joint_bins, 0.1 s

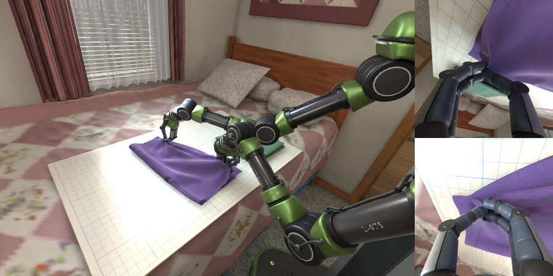R joints 0 42 55 -18 -45 -152, 827 -250 51, 26 0 -97, -91 34 -24, 0, tips 0 -6 141, 12 7 144, -12 7 144. L joints -38 16 104 -2 -82 -127, 473 -169 84, -17 -48 -86, 98 3 -21, 0, tips 0 5 141, 12 -7 144, -12 -6 143. Torso joints 472. Base. Camera 386 516 614, 24 -82 -53, -94 -33 9

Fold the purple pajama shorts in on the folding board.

128 128 128 128 128 128 0 128 128 128 128 128 128 128 128 128 128 128 127 130 129 129 0 128 128 128 128 128 128 128 128 128 128 128 128 128
